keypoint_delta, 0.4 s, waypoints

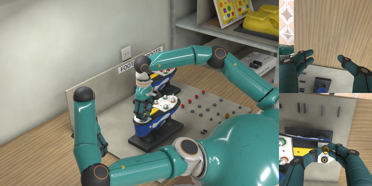R -23 905 1368, 0 100 -1, -58 -1 -81, 14, tips 0 -17 145, 12 14 146, -12 14 146. L -219 899 1137, 1 100 1, -82 0 58, 62, tips 0 40 145, 12 -39 146, -12 -39 147. Base. Camera 1076, -3 50 86, 100 5 0

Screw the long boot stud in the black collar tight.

R495500505474502501532499481t500499499i500502500m500503500 L500500500496500503503500498t500500500i500500500m500500500 B500500500
